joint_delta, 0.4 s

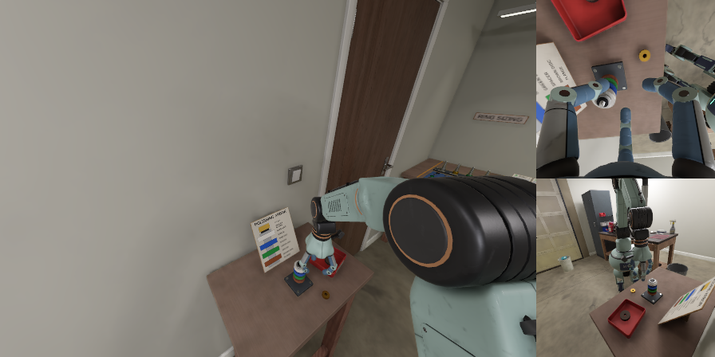R joints 0 21 101 0 50 -171, 480 6 135, 0 1 -100, -99 16 0, 54, tips 0 -35 146, 31 18 146, -30 17 147. Torso joints 282. Base. Camera 64 204 702, 89 -6 -45, -7 -100 0

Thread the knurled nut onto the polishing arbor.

R553522585510392509499t500499500i500500500m500500500 B500500500
